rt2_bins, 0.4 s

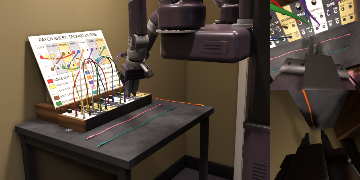R 668 -289 47, 62 -2 -79, 2 100 0, 40. L 394 -14 103, 32 -16 -94, -46 -89 0, 15. Base. Camera -351 953 409, 58 -78 -24, -80 -59 -3

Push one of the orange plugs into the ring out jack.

0 129 128 115 129 126 132 205 128 128 128 128 128 128 214 128 128 128
